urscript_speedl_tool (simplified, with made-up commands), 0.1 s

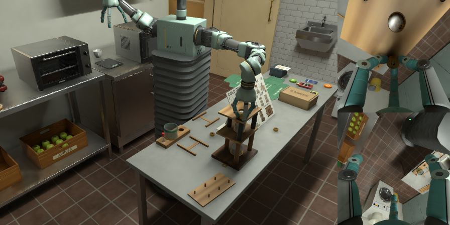R -332 394 1719, 0 100 0, 84 0 -54, 142, tips 0 -82 147, 71 41 147, -71 41 147. L 344 697 1150, 0 100 0, 93 0 38, 23, tips 0 19 146, 18 -12 146, -16 -8 146. Base. Camera 1001, 0 51 86, 100 1 0

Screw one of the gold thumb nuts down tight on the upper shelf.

right: speedl(in_tool([0.000, 0.000, 0.000, 0.00, 0.00, 0.00]), a=5)
right: rq_move(0)
right: set_thumb([0.000, 0.000, 0.000])
right: set_index([0.000, 0.000, 0.000])
right: set_middle([0.000, 0.000, 0.000])
left: speedl(in_tool([0.000, 0.000, 0.000, -0.08, 0.05, 1.98]), a=5)
left: rq_move(240)
left: set_thumb([0.000, 0.000, 0.000])
left: set_index([0.000, 0.000, 0.000])
left: set_middle([0.000, 0.000, 0.000])
set_base([0.000, 0.000, 0.00])
